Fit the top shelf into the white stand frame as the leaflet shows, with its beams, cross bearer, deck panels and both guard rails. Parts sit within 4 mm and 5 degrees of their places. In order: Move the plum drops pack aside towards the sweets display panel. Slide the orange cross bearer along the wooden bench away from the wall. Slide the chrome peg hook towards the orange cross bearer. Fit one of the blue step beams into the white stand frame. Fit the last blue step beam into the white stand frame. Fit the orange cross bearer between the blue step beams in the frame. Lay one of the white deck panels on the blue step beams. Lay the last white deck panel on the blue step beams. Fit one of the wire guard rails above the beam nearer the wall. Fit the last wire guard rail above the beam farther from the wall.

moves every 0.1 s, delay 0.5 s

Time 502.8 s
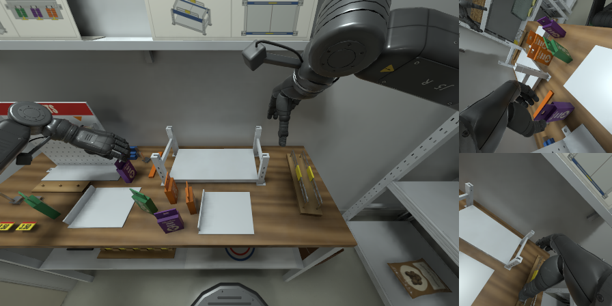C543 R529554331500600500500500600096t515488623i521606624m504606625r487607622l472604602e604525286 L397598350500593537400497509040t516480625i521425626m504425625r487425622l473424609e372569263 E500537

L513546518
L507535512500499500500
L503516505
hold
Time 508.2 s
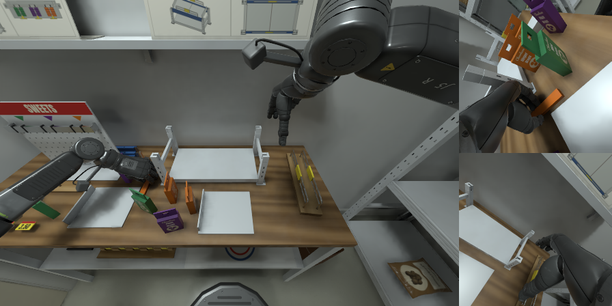C543 R529554330500600500500500600096t515488623i521606624m504606625r487607622l472604602e604525286 L417627343496596527400495503017t514471624i521439625m503439625r488445622l472442610e373578261 E500537

L501501498t500501500i501487501r500493500l500493500
Li501489501
Lt500499500m501500500
L501498499
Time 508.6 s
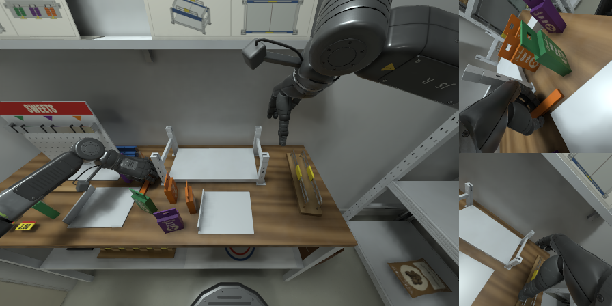C543 R529554330500600500500500600096t515488623i521606624m504606625r487607622l472604602e604525286 L417627343496596527400495503027t515476624i520436624m503432625r487436622l473435610e373579261 E500537

L501490499i501493502
L500477502500497501500t500501500i500494501m500499500r500499500l500498500e498489502
L498460507500492501500i500502500
L495450514499486500500i499506499
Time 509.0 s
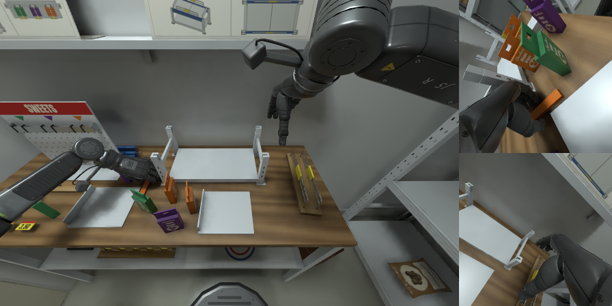C543 R529554331500600500500500600096t515488623i521606624m504606625r487607622l472604602e604525286 L417627343496596527400495503036t515479624i521427624m503428625r487428622l473426610e373578261 E500537

L493447521498481500500t500501500i500506500
L491454527498476500500
L491466530498472500500i500502500
L490479533498469500500
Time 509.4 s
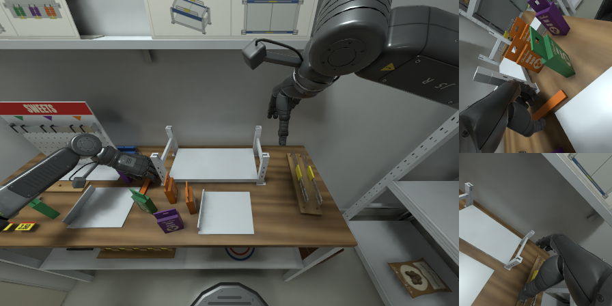C543 R529554330500600500500500600096t515488623i521606624m504606625r487607622l472604602e604525285 L416622344495596526400494500040t515479624i522420626m504428625r487427622l473425610e373577261 E500537

L490492535498468499500
L489502534498467499500
L489509531498466499500e511498516
L488513527499466499500
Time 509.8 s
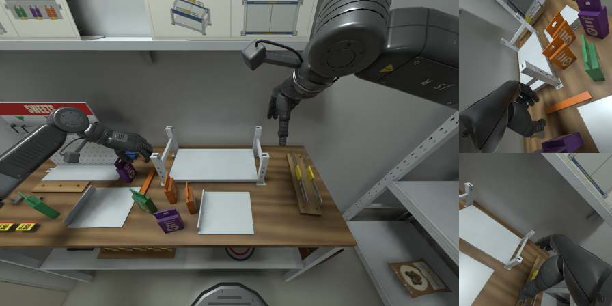C543 R529554331500600500500500600096t515488623i521606624m504606625r487607622l472604602e604525286 L412603353488597521404494472038t515479624i521426626m504427625r487427622l473424610e374571266 E500537

L488516520499467499500
L490516514499471499500
L493513508500478499500
L497508503500487500500
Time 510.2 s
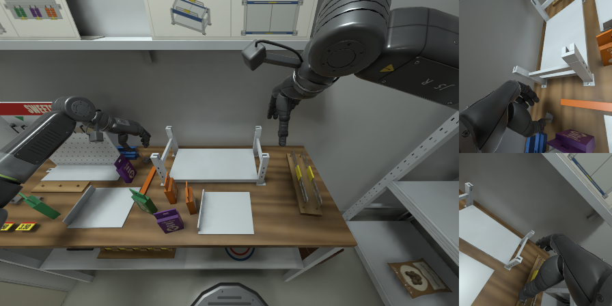C543 R529554330500600500500500600096t515488623i521606624m504606625r487607622l472604602e604525285 L408601366482598510426494433038t515480624i521427625m504427625r487427622l473424610e379570274 E500537

hold
hold
L500499499501500500500
hold
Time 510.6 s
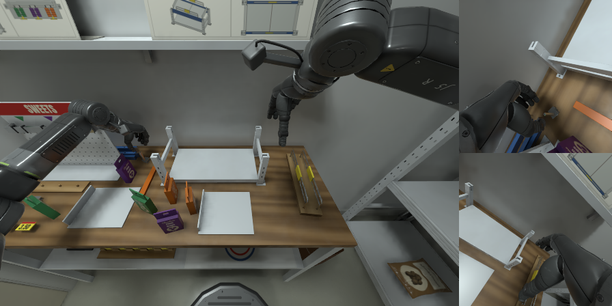C543 R529554330500600500500500600096t515488623i521606624m504606625r487607622l472604602e604525285 L403607374482598500461493408038t515480624i521427625m504427625r487427622l473424610e382570278 E500537

hold
L501502499
L501507498
L501516498
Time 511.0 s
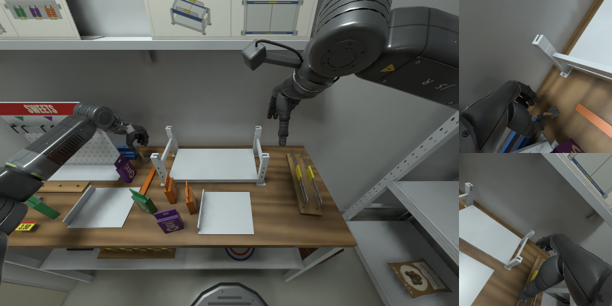C543 R529554330500600500500500600096t515488623i521606624m504606625r487607622l472604602e604525285 L403609374482598498468493405038t515480624i521427625m504427625r487427622l473424610e383571279 E500537

L501523499
L501528499
L501528499l500501500
L501525499t500496500i500502500m500501500
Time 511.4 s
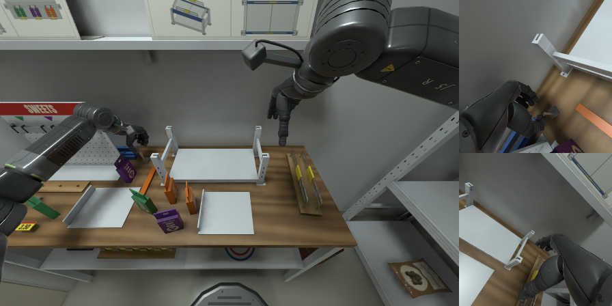C543 R529554330500600500500500600096t515488623i521606624m504606625r487607622l472604602e604525285 L402610375483598499469493405038t515480624i521427625m504427625r487427622l473424610e383571278 E500537

L501520499t500499500i500501500
L501512499t500496500i500502500
L500506499t500501500i500499500
L501502499i500499500
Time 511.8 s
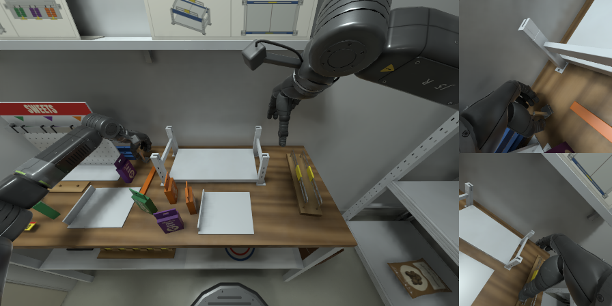C543 R529554330500600500500500600096t515488623i521606624m504606625r487607622l472604602e604525285 L402619374482598499469493405038t515480624i521427625m504427625r487427622l473424610e383575277 E500537

L501500499i500499500
hold
Lt500498500i500502500m500502500r500504500l500501500
Lt500495500i500504500m500505500r500506500l500503500
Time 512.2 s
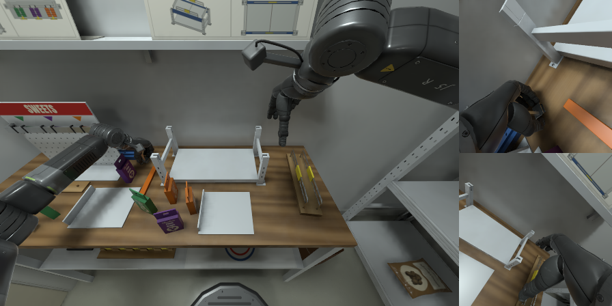C543 R529554330500600500500500600096t515488623i521606624m504606625r487607622l472604602e604525285 L402627374483598499469493405034t515477624i521429625m504428625r487427622l473425610e384578277 E500537

Lr500506500l500504500
Lt500496500i500504500m500505500r500506500
Lt500496500i500504500m500505500r500506500l500504500
Lt500496500i500504500m500505500r500506500l500505500
Lt500501500i500505500m500499500r500506500l500505500
Lt500498499i500501499m500501499r500502500l500506500
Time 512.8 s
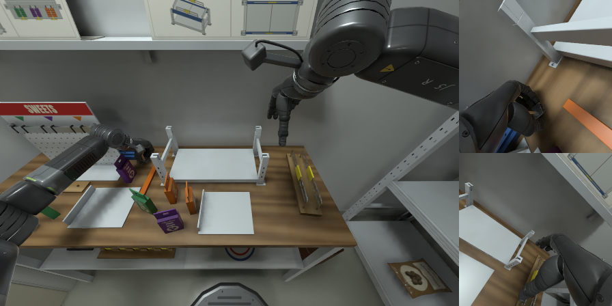C543 R529554330500600500500500600096t515488623i521606624m504606625r487607622l472604602e604525285 L402627374483598499469494405033t515477624i521429625m504429625r487429622l473426610e384578277 E500537

Lt500492498i500502499m500502499
Lt501487497i500504499m500504499
Li500505499
hold
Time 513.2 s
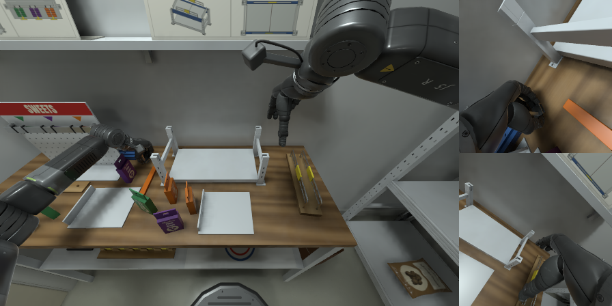C543 R529554330500600500500500600096t515488623i521606624m504606625r487607622l472604602e604525285 L402627375483598499469494405025t515473625i521433625m504435626r487438622l472431610e384578277 E500537

Li500506499m500505499
hold
Lm500505498
hold
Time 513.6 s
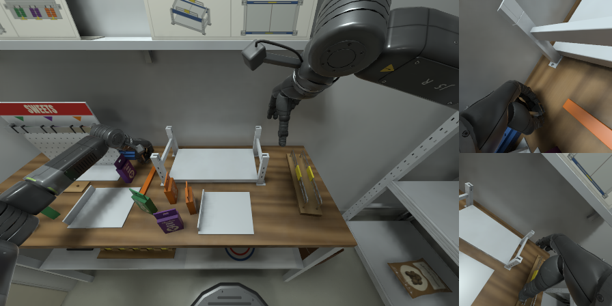C543 R529554330500600500500500600096t515488623i521606624m504606625r487607622l472604602e604525285 L402627374483598499469494405023t515472624i521434625m504434625r487440622l472437610e384578277 E500537

L501500498
L502500495499501501500
L505499491499503501500
L508499487499506500500
L511500484500507500500e491497490
L511499483500507500500
L510499484500506500500
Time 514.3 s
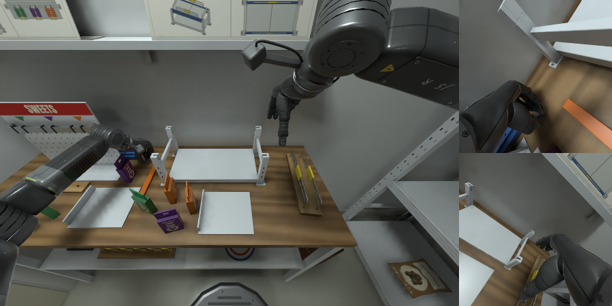C543 R529554330500600500500500600096t515488623i521606624m504606625r487607622l472604602e604525285 L403627374483598499468494405023t515472624i521434625m504435625r487440622l472437610e384578277 E500537

L507499489500505500500
L505499493
L503499497499501500500
hold
